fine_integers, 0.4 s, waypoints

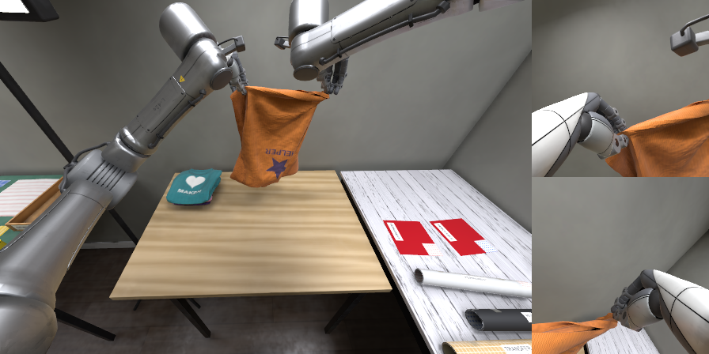R 751 -207 502, 22 -22 -95, 67 -68 31, 0, tips 19 52 132, 26 59 137, 7 54 134, -11 52 131. L 752 50 503, 32 -31 -89, -94 0 -34, 0, tips 18 -46 133, 25 -62 136, 7 -61 135, -11 -55 132. Base. Camera 142 -3 676, 76 -2 -65, -3 -100 0
75090,-20678,50229,26317,10808,1691,0,1886,5154,13230,2556,5903,13654,686,5401,13352,-1127,5182,13141,75208,4960,50271,-20832,22101,-7186,0,1800,-4638,13253,2539,-6168,13560,694,-6131,13534,-1138,-5534,13153,0,0,0

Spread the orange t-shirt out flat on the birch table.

75070,-20668,50251,26317,10808,1695,0,1969,6758,12441,2201,4379,13000,649,5043,13167,-1128,5176,13141,75201,4962,50290,-20829,22103,-7192,0,1996,-6609,12340,2246,-4746,13017,605,-5392,13199,-1139,-5526,13153,-7,-9,0
